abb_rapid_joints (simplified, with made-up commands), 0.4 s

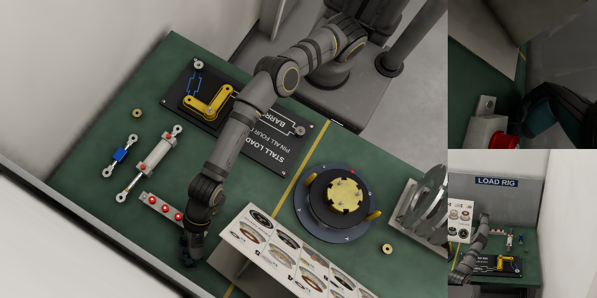R joints 23 69 39 45 -25 31 -59, 739 -58 13, 34 -33 -88, 70 71 0, 28, tips 13 11 105, 13 67 105, 5 37 62. Torso joints 522. Base. Camera 789 38 1066, -30 -14 -94, -53 85 4
MoveAbsJ [23.2,68.6,39.2,44.5,-24.8,31.5,-59.2], v10, fine, tool0;
g_MoveTo 28.3;
Set_thumb [12.6,11.2,104.7];
Set_index [12.7,67.3,105.1];
Set_middle [5.2,36.9,62.4];
Set_torso [522.4];
Set_base [0.0,0.0,0.0];

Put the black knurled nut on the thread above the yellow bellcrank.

g_MoveTo 17.6;
Set_thumb [12.7,19.0,104.8];
Set_index [12.7,59.8,105.1];
Set_middle [4.5,36.9,62.6];
Set_base [-0.1,0.0,0.0];
